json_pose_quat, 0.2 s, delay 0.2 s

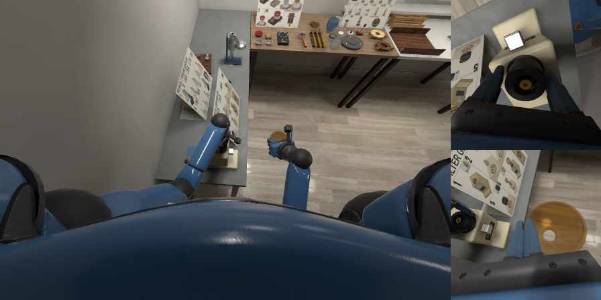R 451 -209 310, 68 19 -71, 27 -96 0, 4. L 480 24 196, 0 0 -100, -81 59 0, 72. Base. Camera 91 0 988, 42 0 -91, 1 -100 0
{"right": {"position": [0.451, -0.209, 0.310], "rotation": [0.053, -0.915, -0.125, -0.379], "gripper": 0.004}, "left": {"position": [0.480, 0.024, 0.196], "rotation": [0.001, 0.452, -0.892, -0.001], "gripper": 0.072}, "base": [0.000, 0.000, 0.000]}

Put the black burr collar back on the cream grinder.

{"left": {"rotation": [-0.001, 0.776, -0.630, 0.001]}}
